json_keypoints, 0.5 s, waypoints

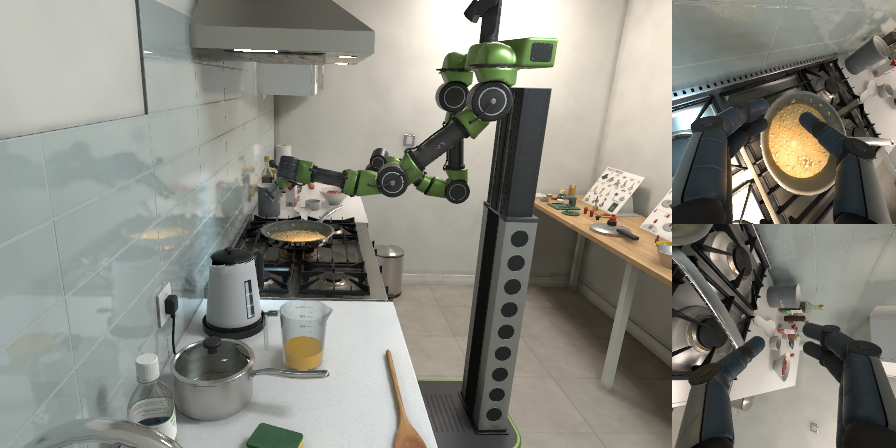R 498 -369 254, 72 -63 -31, 23 -20 95, 41, tips 0 -30 146, 12 29 146, -12 29 146. L 766 -41 281, 47 -57 -67, -52 -80 31, 34, tips 0 26 145, 12 -25 147, -12 -25 146. Base. Camera 573 1693 685, -2 -96 -29, -100 2 3
{"right": {"points": [412.4, -293.8, 291.2, 491.0, -362.8, 224.9, 505.4, -375.2, 283.3], "thumb": [0.0, -30.1, 145.6], "index": [11.5, 28.5, 146.4], "middle": [-11.5, 28.5, 146.4]}, "left": {"points": [709.0, 27.1, 361.6, 751.7, -62.6, 289.2, 779.6, -19.9, 272.6], "thumb": [0.0, 25.8, 145.3], "index": [11.5, -25.1, 146.5], "middle": [-11.5, -24.9, 146.4]}, "base": [0.0, 0.0, 0.000]}

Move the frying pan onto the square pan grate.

{"right": {"points": [412.5, -300.5, 289.4, 490.9, -369.3, 222.5, 505.4, -382.1, 281.4], "thumb": [0.0, -30.3, 145.6], "index": [11.5, 27.9, 145.7], "middle": [-11.5, 27.9, 145.7]}, "left": {"points": [709.5, 19.7, 362.1, 751.8, -70.0, 289.3, 779.7, -27.1, 272.6], "thumb": [0.0, 25.7, 145.6], "index": [11.5, -25.3, 146.6], "middle": [-11.5, -24.6, 146.6]}}
